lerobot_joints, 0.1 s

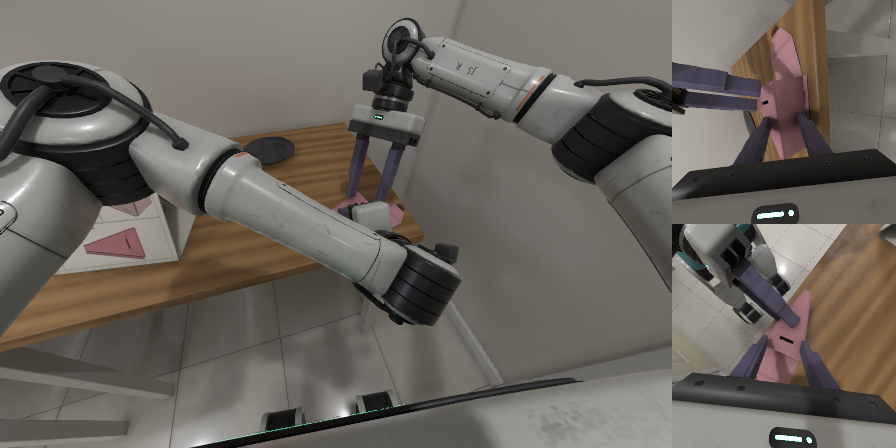R joints 92 26 -83 64 -65 104 -82, 489 -123 86, -36 26 -90, 79 60 -14, 61. L joints 101 -13 -108 106 -129 101 39, 446 -79 52, 81 10 -57, -57 -8 -82, 51. Torso joints 237. Base. Head -9 49. Camera 146 -11 404, 65 -10 -75, -15 -99 0
{"right_j1.pos": 92.4, "right_j2.pos": 26.1, "right_j3.pos": -83.1, "right_j4.pos": 64.3, "right_j5.pos": -65.4, "right_j6.pos": 104.1, "right_j7.pos": -82.2, "right_grip.pos": 47, "left_j1.pos": 101.4, "left_j2.pos": -13.3, "left_j3.pos": -108.2, "left_j4.pos": 106.1, "left_j5.pos": -128.7, "left_j6.pos": 101.3, "left_j7.pos": 38.7, "left_grip.pos": 40, "t1.pos": 237.0, "forward.pos": 0.0, "left.pos": 0.0, "turn_left.pos": 0.0, "pan.pos": -8.5, "tilt.pos": 48.6}

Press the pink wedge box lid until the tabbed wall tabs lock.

{"right_j1.pos": 92.1, "right_j2.pos": 25.0, "right_j3.pos": -83.8, "right_j4.pos": 62.8, "right_j5.pos": -65.3, "right_j6.pos": 105.6, "right_j7.pos": -82.3, "right_grip.pos": 47, "left_j1.pos": 100.7, "left_j2.pos": -13.3, "left_j3.pos": -108.0, "left_j4.pos": 105.8, "left_j5.pos": -127.8, "left_j6.pos": 100.5, "left_j7.pos": 38.4, "left_grip.pos": 38, "t1.pos": 236.0, "forward.pos": 0.0, "left.pos": -0.1, "turn_left.pos": 0.0, "pan.pos": -8.4, "tilt.pos": 48.6}
